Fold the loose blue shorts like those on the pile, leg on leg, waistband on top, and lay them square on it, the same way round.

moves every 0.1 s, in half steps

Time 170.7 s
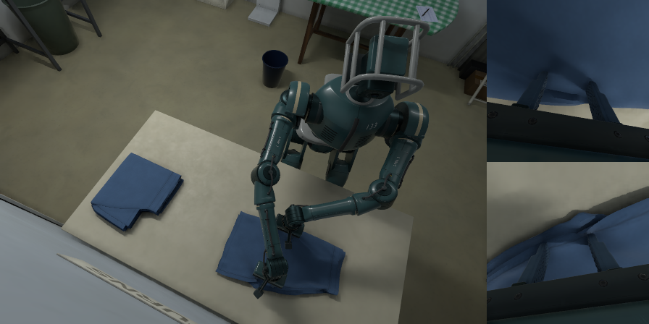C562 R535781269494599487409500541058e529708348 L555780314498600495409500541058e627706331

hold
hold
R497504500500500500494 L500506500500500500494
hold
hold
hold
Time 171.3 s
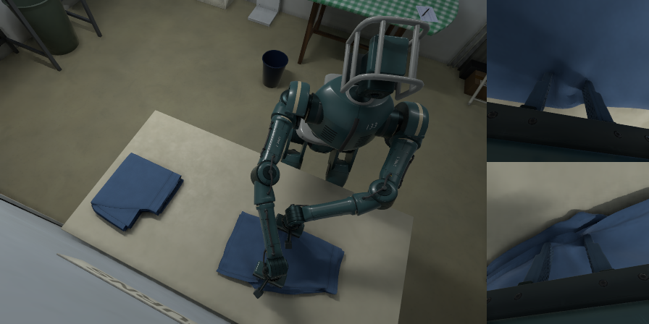C562 R535781269494599487409500541047e529708348 L555780314497600495409500541047e627706331

R500504500500500500493 L502506499502500499493
hold
hold
hold
R497504500500500500494 L500506500500500500494
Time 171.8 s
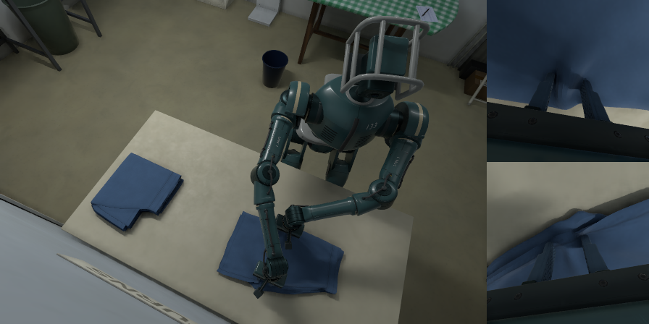C562 R535781269494599487409500541040e529708348 L555780314498600495409500541041e627706331

hold
hold
hold
R498504501501500502494 L501506502500500500493
hold
hold
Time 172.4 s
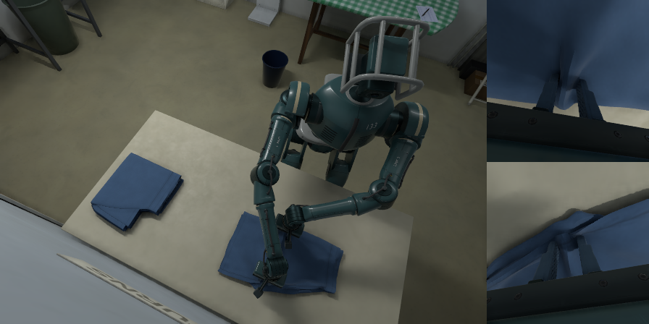C562 R534781269494599487409500541029e528708348 L555780314497600495409500541029e627706331

hold
R499502498502500499493 L502506499502500499494
hold
R500504500
hold
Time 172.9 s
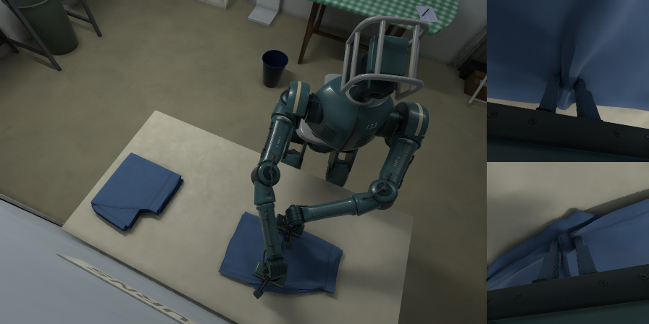C562 R534781269494599488409500541022e529708348 L555780314497600496409499541024e627706331

R499502498500500500494 L500506500499500498492
hold
R500504500
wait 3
R500502500 L500500500
hold
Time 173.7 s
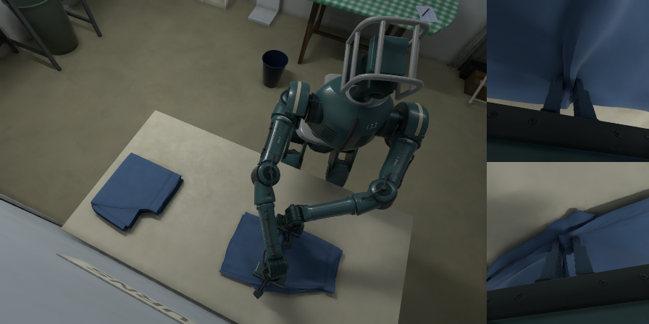C562 R535781269494599488409500541017e529708348 L555780314498600495409500541017e627706331

hold
hold
hold
R499502498500500500495 L499504498500500500496
R499504498500500500491 L499506498500500500492
hold
